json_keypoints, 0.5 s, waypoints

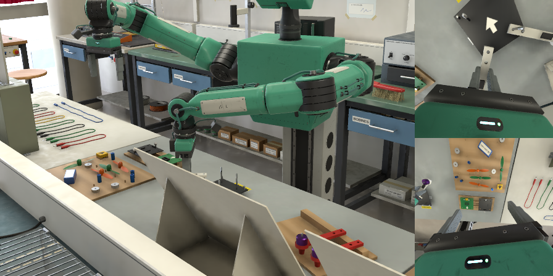R 536 -415 326, 0 0 -100, 0 -100 0, 110. L 583 -64 69, 0 1 -100, 86 51 0, 17. Base. Camera 1688 825 680, -76 -56 -33, -58 81 -4
{"right": {"points": [536.5, -414.7, 445.6, 536.3, -349.5, 325.7, 536.2, -479.5, 325.5]}, "left": {"points": [583.3, -65.0, 188.7, 599.3, -54.9, 68.8, 567.5, -73.7, 68.7]}, "base": [0.0, 0.0, 0.000]}

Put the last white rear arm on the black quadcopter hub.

{"right": {"points": [536.7, -414.8, 445.5, 536.4, -349.6, 325.7, 536.4, -479.6, 325.4]}, "left": {"points": [582.7, -64.1, 157.1, 591.5, -58.4, 37.1, 574.3, -68.6, 37.1]}}
